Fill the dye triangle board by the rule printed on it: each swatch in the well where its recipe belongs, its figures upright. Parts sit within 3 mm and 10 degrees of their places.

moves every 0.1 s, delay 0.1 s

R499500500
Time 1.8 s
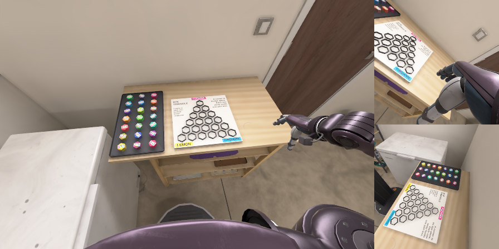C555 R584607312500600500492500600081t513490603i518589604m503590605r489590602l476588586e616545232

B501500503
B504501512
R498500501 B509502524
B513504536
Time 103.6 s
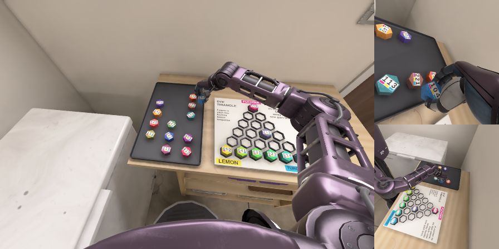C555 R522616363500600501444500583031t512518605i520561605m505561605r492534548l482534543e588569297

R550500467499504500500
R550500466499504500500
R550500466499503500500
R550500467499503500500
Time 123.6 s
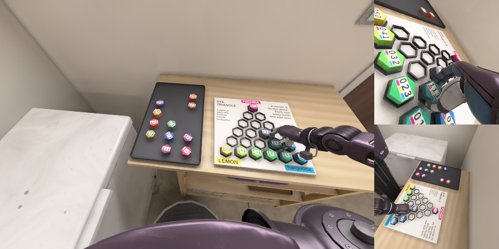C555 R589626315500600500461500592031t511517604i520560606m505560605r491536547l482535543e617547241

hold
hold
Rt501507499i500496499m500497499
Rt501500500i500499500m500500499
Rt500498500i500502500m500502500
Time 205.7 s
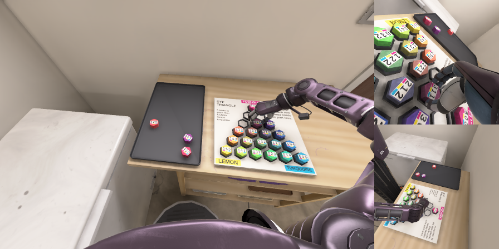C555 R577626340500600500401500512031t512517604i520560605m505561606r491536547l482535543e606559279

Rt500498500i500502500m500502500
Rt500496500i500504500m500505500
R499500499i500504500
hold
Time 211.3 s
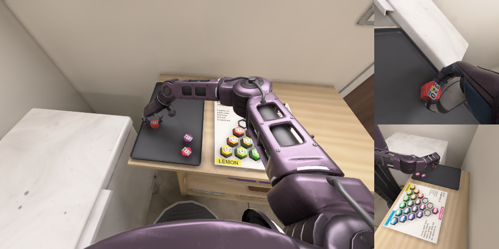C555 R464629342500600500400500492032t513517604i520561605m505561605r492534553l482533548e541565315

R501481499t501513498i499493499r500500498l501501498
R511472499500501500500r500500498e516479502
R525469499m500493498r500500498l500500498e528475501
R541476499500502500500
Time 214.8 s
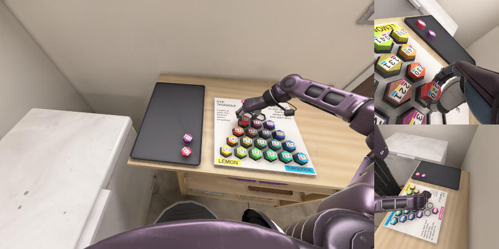C555 R563623341500600500401500511031t512517604i520561605m505561605r492535547l482535543e604559281

R499507500
R500507499
R499506499e499500501
R499504500e499499501
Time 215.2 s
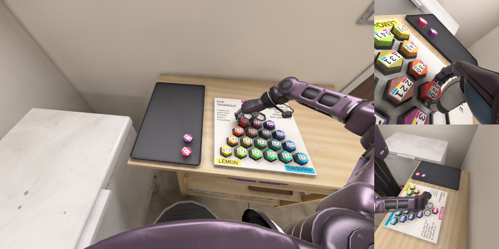C555 R563626342500600500401500511031t512517604i520560605m505560605r492535547l482535543e603560282

Re499499502
hold
hold
hold
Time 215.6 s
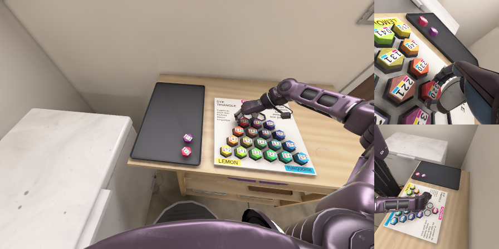C555 R563627342500600500401500511031t513517604i520561605m505561605r492535547l482535543e603560283

Rt501507499i500497499m500497499
Rt500499500i500499500m500499500
Rt500498500i500502500m500502500
Rt500496500i500504500m500504500
Rm500504500
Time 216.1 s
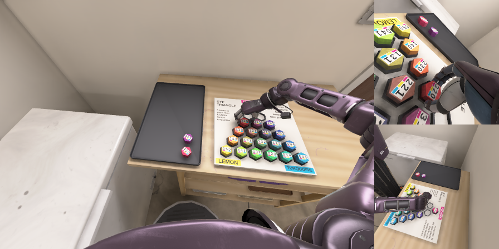C555 R563627342500600500401500511035t513515604i520562605m505562605r492535547l482535543e603560283

hold
R499500499i500502500r500498502l500499503
Rr500499505
R499495499m500501500l501498503
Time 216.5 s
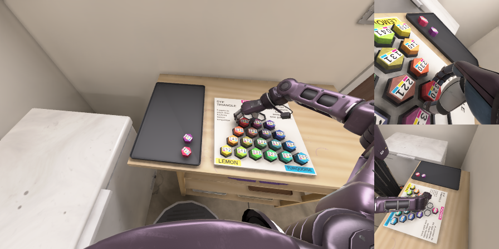C555 R563627342500600500401500511040t513512604i520565605m505565605r492534548l482534544e603560283

R499486499r500500503l500499504
R493477498500502500500r500500502
R482471494500504500500
R468475489500507500500r500500502l501500502
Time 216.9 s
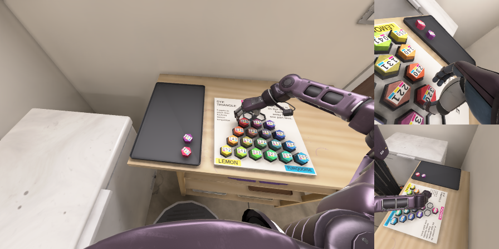C555 R560619341500600500401500513041t513512604i520566605m505566605r492534553l482533549e605557281

R454484485500510500500
R446493483500512500500r500500502e498492504
R443497482500513500500e495490509
R444498482500513501500
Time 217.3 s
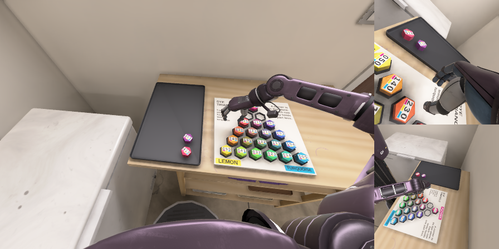C555 R541615335501600501404501528041t513512604i520566605m505566605r492534555l483533550e604553282

R443499482500513501500
R443500481500513501500
R443500482500513501500
R444503482499513501500
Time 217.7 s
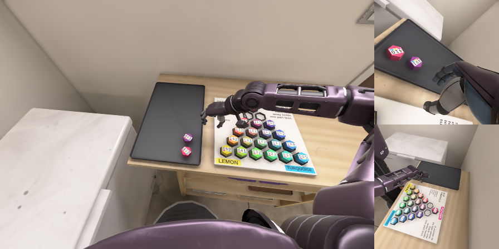C555 R519615328500600500410500544041t513512604i520566605m505566605r492534555l483533550e597551291

R447507484500512500500
R457511486500510500500t500501500
R471514491500507501500
R486513495500504501500
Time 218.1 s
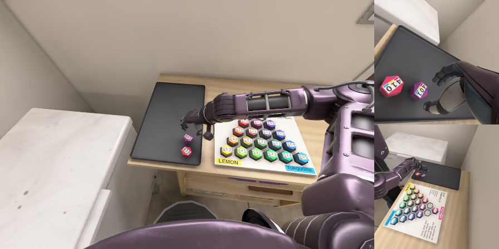C555 R503619323500600500417500555041t513513604i520566605m505566605r492534555l483533550e587558300

R495508498
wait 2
R499499499
R499500499
R499505499
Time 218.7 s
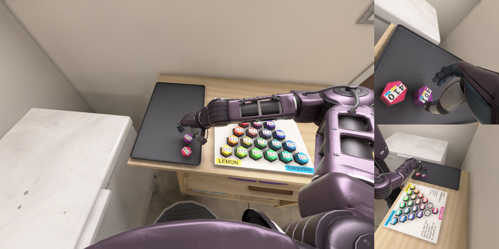C555 R501621322500600500417500556040t513513604i520566605m505566605r492534555l483533550e585560301

R500512500
R500515500
R499515500
R499513499
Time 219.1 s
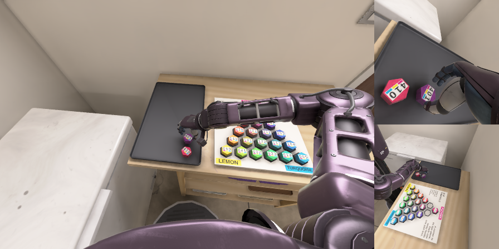C555 R501625322500600500417500557040t513513604i520566605m505566605r492534555l483533550e585563301

R499509499
R499505499
hold
hold
